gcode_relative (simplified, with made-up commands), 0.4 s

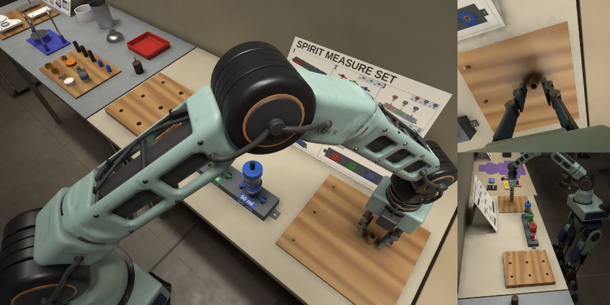R 470 -402 893, 0 -1 -100, -13 -99 1, 38. Base. Camera 72 -305 1587, 48 39 -78, 56 -83 -6

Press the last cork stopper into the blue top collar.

G91 G1 X0.0 Y-0.1 Z-4.1
